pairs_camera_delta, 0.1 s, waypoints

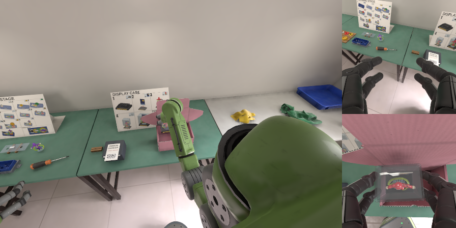R -23 42 841, -12 27 96, 99 -8 14, 77, tips 18 -47 146, 18 46 146, -18 47 146, -18 -46 146. L -513 255 424, -34 -11 93, 91 -30 30, 65, tips 19 41 147, 18 -41 147, -18 -41 147, -18 41 147. Base. Head -37 45. Camera 845, 0 -71 -71

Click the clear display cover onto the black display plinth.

R: position x=+12 y=-2 z=+14 rotation rx=+0.1 ry=+2.0 rz=-0.9 grip=-14 thumb thumb_x=+0 thumb_y=+41 thumb_z=-11 index index_x=+0 index_y=-59 index_z=-22 middle middle_x=+0 middle_y=-59 middle_z=-22 ring ring_x=+0 ring_y=+58 ring_z=-22 | L: position x=-1 y=+0 z=+0 grip=+1 thumb thumb_x=+0 thumb_y=+0 thumb_z=+0 index index_x=+0 index_y=+0 index_z=+0 middle middle_x=+0 middle_y=+0 middle_z=+0 ring ring_x=+0 ring_y=+0 ring_z=+0 | base forward=+0 left=+1 turn_left=+0.0 | head pan=+0.2 tilt=+0.0
